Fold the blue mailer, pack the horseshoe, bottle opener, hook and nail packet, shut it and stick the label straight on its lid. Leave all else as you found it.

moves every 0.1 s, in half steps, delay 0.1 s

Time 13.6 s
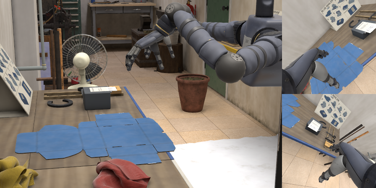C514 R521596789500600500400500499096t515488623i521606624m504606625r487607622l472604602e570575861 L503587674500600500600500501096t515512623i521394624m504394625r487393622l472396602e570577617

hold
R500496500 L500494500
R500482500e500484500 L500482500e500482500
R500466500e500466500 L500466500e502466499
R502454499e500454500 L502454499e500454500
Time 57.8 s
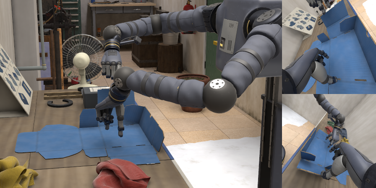C514 R476605685501598482503482402050t515502624i515592625m506543574r490541566l478539559e516558783 L476629628501600499556499417050t515498624i515408625m506457574r490459565l479460559e553585564

R509506463511532498500t499499500 L541442478502488503500e535474455
R506508462511534498500e480480480 L561472469506480506500
R510508465511536498500 L582496461508474509500
R510508465511534498500 L595510459509472511500
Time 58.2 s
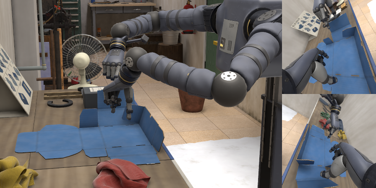C514 R478605679500600490480490403051t515502625i515592625m506543574r490541566l478539559e512555780 L484615624498600501563502422051t515498624i515408625m506457574r490459566l479461559e560580554

R509514466509530499500 L601518460509470511500
R507522467509530499500 L600520459508470509500
R504542459508532497500 L600518459508470509500
R505562449506532498500 L598518460508470509500
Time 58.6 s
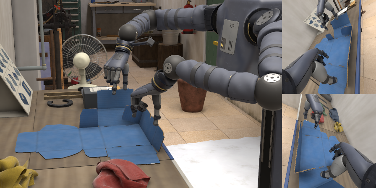C514 R480608671499600498458498409051t515501625i515592625m506543574r490541566l478539559e507554773 L505618615489599506578512438051t515498624i515408625m506457574r490459566l479461559e587577542

R504580447504528499500 L597520463508470509500
R503590450502524499500 L592522469508474509500
R501590458502520499500e489554443 L574526485506486506500
R501580468500516500500e495544456 L552528499503494501500
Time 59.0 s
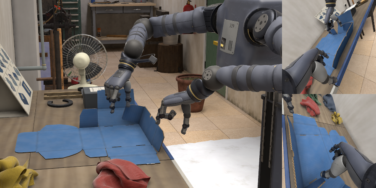C514 R480624660501600501440502420051t515501625i515592625m506543574r490541566l478539559e501564760 L525622606480598509588522457051t515498624i515408625m506457574r490459566l479461559e612563537

R500562481e501536473 L527520501
R500548493
R500540500 L500502500
R501540502
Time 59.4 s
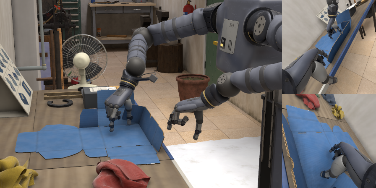C514 R480638656501600501434502425051t515501625i515592625m506543574r490541566l478539559e501572753 L532625606479597510589523460051t515498624i515408625m506457574r490459566l479461559e616558537

R498532501
R501538504503502498500
R501540504t500501500i501503500
hold
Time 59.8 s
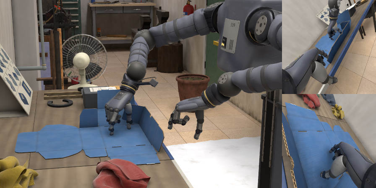C514 R480640655500600500434499425051t514500624i514589625m506543574r490541566l478539559e502574752 L533625607479597509589523460051t515498624i515408625m506457574r490459566l479461559e616558537

Ri502505501
Rt501503501i502506501
R503540508t502504501i503507501
hold
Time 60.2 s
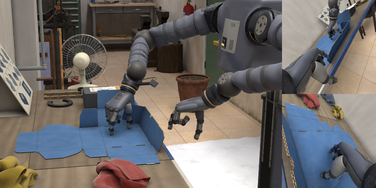C514 R480640655499600499434499425051t514500624i514588626m506543574r490541566l478539559e502574752 L533625607479597509589523460051t515498624i515408625m506457574r490459566l479461559e616558537

Ri503508499 L492502495
Rt501505501i502504500 L490504495
Rt501514500i501492500m500500498r500500498l500501498 L487504494
Rt501524499i501480499m500500497r500500497l501500497
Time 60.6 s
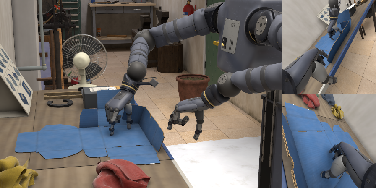C514 R480640655499600499434499425050t515501624i515589626m506543574r490541566l478539559e502574753 L532626606479597509589523460051t515498624i515408625m506457574r490459566l479461559e616558537

Ri502481499m500500497l501501497 L493502497
Rt502520500i502485500m500500497r500500497l501501497
Rt502511501i502492501m500500497r500500497 Lt500499500i500501500
Rt502504501i502497501m500500497l500500498 L496510501501496502500t501495496i500508490
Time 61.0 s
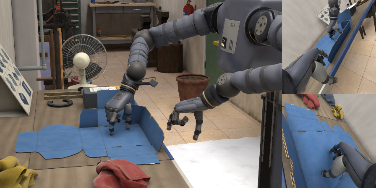C514 R480640655500600500434499425043t514507624i514587626m506543571r490541563l479540556e502574752 L532626606479597509589523460051t515498624i515408625m506457574r490459566l479461559e616559537

Rt501501500i502499500m500500497r500500497l500500498 L497520502501492504500t501490490i500512485
Rt501499500i501500500m500500497l500501498 L495534503502488506500t501488485i501510487
Rt501497500i501501500m500501498r500501498l500501499 L494542506503482508500t500483495i501511501m500500498r500500499l500500499
Ri501501500m500501500r500501500l500500501 L497546507504480509500t499501496i500501496m500500501r500501500l501500500
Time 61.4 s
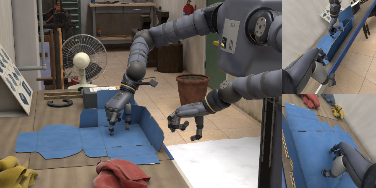C514 R480640655500600500434500425042t514508624i514587625m506543567r490541560l479541553e502574752 L532631607475596509590527466032t516486613i515421612m506457574r490459566l479461559e616562538

Rt501496500i501502500m500500502r500500502l500499502 L497548507503480512500t500501495m500500501
Rm500500503l500499503 L495548508502480511500i500496493m500500501l500500501
Rm500499503r500500502 L493546507502480511500i500498498e515562526
Ri501503501m500500503r500500502l501500502 L484542505502480511500e509562528
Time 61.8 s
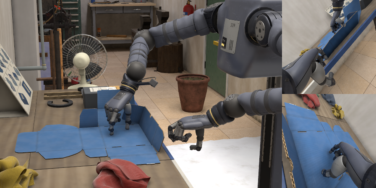C514 R480640655500600500434500425043t514508624i514588625m506544569r490541561l478540555e502574752 L532640608466594507592535481031t516484608i516421608m506457575r490460566l479461560e619575542

L471536503501482509500e501564531
Rt501495501r500500502 L458524501501484504500
Rm500500501l500500501 L451510498500484500500
L449496495500486493500
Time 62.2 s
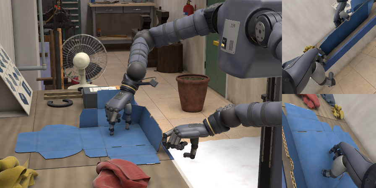C514 R480640655499600499434499425042t514508624i514588626m506544571r490541563l479540557e502575752 L527646609460592503591540492031t516484608i516421608m506457574r490460566l478461560e620588548

L451482494501486490500
Rm500500501 L459468503501486490500
L468462514499486491500
L474460522499486491500
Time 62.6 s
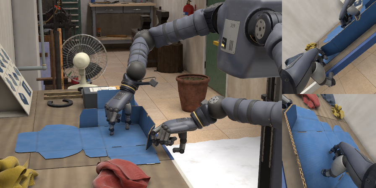C514 R480640655500600500434500425042t514508625i514587626m506544572r490541564l479540558e502574752 L517641609466594499594534504031t516485608i516422608m506457574r490460566l478461560e612594551

L476460525500484493500i500499500
L473468532501478494500
L469478537501472497500e442564564
L467486541499474498500
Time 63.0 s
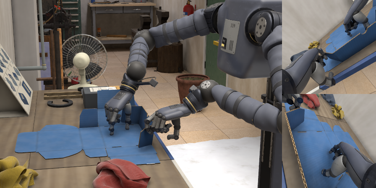C514 R480640655500600500434500425042t514508625i514587626m506544572r490541564l479540558e502574752 L513633615470595495594530517031t516485608i516421608m506457574r490460566l478461560e603604558

L466492544499480498500
L474498541499494498500
L485500531500508500500
L490502518500510500500
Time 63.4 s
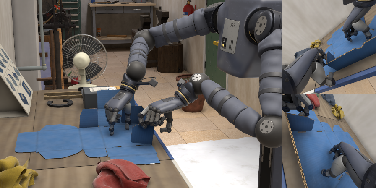C514 R480640655500600500434500425042t514508625i514587626m506544572r490541564l479540558e502574752 L508631624471595491592530527031t516485608i516421608m506457574r490460566l478461560e592614571

hold
hold
hold
hold
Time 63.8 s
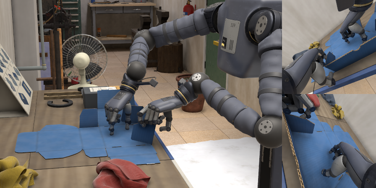C514 R480640655500600500434500425042t514508625i514587626m506544572r490541564l479540558e502574752 L508631625471595493592530524031t516485608i516421608m506456574r490460566l478461560e592615572

hold
L492506503503502493500t500499499i500502499
L487506506503506486500t501491499i501510500
L480506510502510482500t502489499i502512500
